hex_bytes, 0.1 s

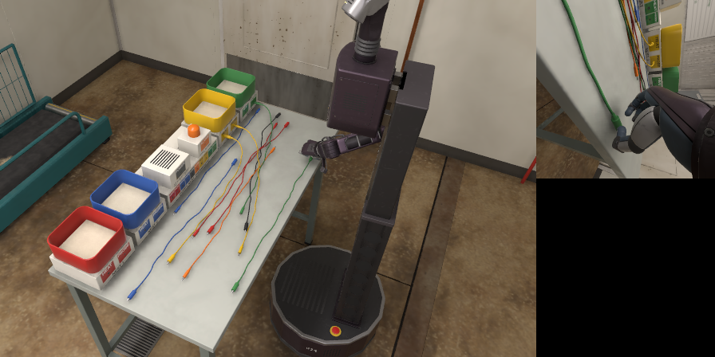R 221 1243 1396, 24 82 53, -91 0 41, 11, tips 14 22 91, 15 55 92, 6 37 62, -8 34 55, -18 33 50. Base. Camera 1262, 3 70 71, 100 -4 0

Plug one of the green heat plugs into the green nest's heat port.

829808834800800800E8F7FB8047F47FA7E1800800800800800800800800800800800800800
